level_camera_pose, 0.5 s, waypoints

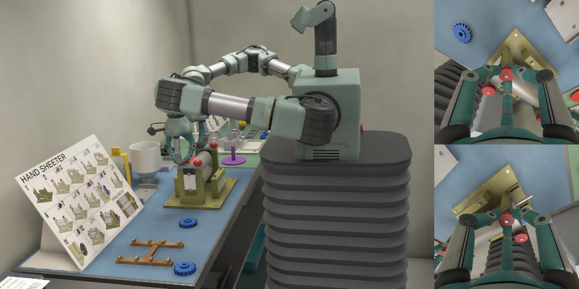R -105 504 1760, 0 100 0, 98 0 21, 21, tips 0 -19 146, 16 8 146, -15 11 146. L -157 503 1566, 0 100 0, -84 0 55, 21, tips 0 18 146, 15 -10 146, -18 -8 146. Base. Camera 669, -2 28 96, 100 7 0
R474626690500600500598500521021t500500500i500500500m500500500 L461626642500600500416500555021t500500500i500500500m500500500 B500500500

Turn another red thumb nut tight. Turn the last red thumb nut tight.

R474626690500600500597500474006t500520489i475487484m521482485 L461625641500600500450500587006t500479489i477516484m526510484
